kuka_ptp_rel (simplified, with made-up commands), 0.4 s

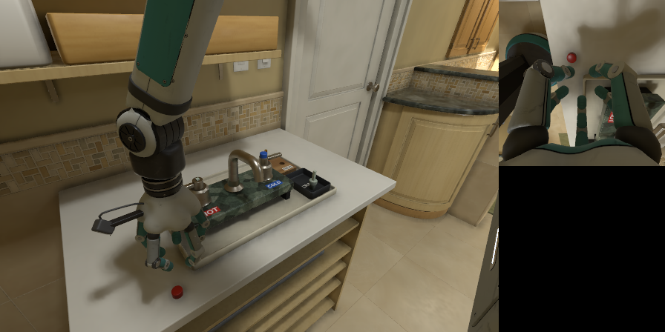R joints -24 49 103 0 28 87, 533 212 88, 0 0 -100, 45 -89 0, 48, tips 0 -32 146, 31 -10 147, 19 26 146, -19 26 147, -31 -10 147. Torso joints 861. Base. Camera 205 346 469, 61 -61 -51, -71 -71 0

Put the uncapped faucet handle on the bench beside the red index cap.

PTP_REL {A1 7.32, A2 -5.90, A3 -2.31, A4 -0.03, A5 8.21, A6 -7.31}
GRIP(48.9)
